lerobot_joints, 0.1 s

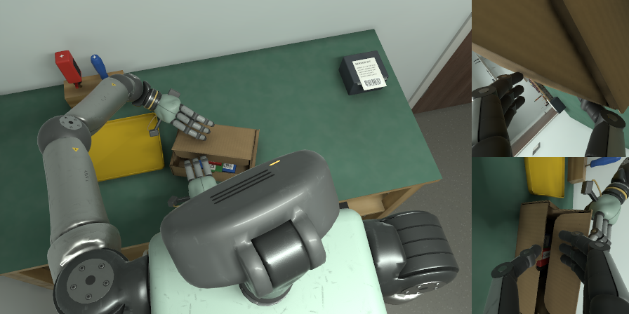R joints -8 -4 -65 102 63 -29 -17, 439 98 921, 85 13 -52, 51 7 86, 28, tips 0 -24 145, 23 22 147, 0 22 146, -23 24 146. L joints 76 21 -123 48 -18 71 3, 579 72 925, -34 -80 -49, 69 14 -71, 87, tips 0 53 145, 23 -52 147, 0 -52 146, -23 -51 147. Torso joints 845. Base. Camera -19 50 2004, 41 -5 -91, -13 -99 0
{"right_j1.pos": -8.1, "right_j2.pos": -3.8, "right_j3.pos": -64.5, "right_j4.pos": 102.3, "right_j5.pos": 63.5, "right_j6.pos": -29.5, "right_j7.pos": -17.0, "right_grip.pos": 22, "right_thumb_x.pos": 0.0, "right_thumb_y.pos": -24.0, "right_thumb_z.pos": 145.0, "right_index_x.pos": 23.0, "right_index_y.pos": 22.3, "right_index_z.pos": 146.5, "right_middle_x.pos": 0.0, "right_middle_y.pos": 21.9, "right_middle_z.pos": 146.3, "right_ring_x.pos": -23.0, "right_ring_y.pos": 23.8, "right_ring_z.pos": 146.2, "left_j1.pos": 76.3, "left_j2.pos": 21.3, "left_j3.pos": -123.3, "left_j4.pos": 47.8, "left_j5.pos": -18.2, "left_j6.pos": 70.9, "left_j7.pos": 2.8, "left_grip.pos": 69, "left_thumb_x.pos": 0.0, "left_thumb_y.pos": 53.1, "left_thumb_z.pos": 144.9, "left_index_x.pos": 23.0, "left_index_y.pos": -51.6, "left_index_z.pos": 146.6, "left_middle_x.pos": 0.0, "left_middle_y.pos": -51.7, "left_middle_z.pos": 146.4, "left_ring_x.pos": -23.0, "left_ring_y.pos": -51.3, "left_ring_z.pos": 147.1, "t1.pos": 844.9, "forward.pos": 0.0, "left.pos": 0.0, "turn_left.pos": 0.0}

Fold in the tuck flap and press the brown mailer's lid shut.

{"right_j1.pos": -8.2, "right_j2.pos": -3.5, "right_j3.pos": -64.2, "right_j4.pos": 101.2, "right_j5.pos": 62.3, "right_j6.pos": -29.2, "right_j7.pos": -15.2, "right_grip.pos": 22, "right_thumb_x.pos": 0.0, "right_thumb_y.pos": -23.9, "right_thumb_z.pos": 145.1, "right_index_x.pos": 23.0, "right_index_y.pos": 22.1, "right_index_z.pos": 146.6, "right_middle_x.pos": 0.0, "right_middle_y.pos": 22.3, "right_middle_z.pos": 146.4, "right_ring_x.pos": -23.0, "right_ring_y.pos": 28.6, "right_ring_z.pos": 147.3, "left_j1.pos": 78.3, "left_j2.pos": 23.4, "left_j3.pos": -124.4, "left_j4.pos": 53.9, "left_j5.pos": -17.8, "left_j6.pos": 65.2, "left_j7.pos": 0.1, "left_grip.pos": 57, "left_thumb_x.pos": 0.0, "left_thumb_y.pos": 47.7, "left_thumb_z.pos": 145.0, "left_index_x.pos": 23.0, "left_index_y.pos": -49.2, "left_index_z.pos": 146.4, "left_middle_x.pos": 0.0, "left_middle_y.pos": -51.6, "left_middle_z.pos": 147.2, "left_ring_x.pos": -23.0, "left_ring_y.pos": -51.7, "left_ring_z.pos": 147.0, "t1.pos": 844.7, "forward.pos": 0.0, "left.pos": 0.1, "turn_left.pos": 0.0}
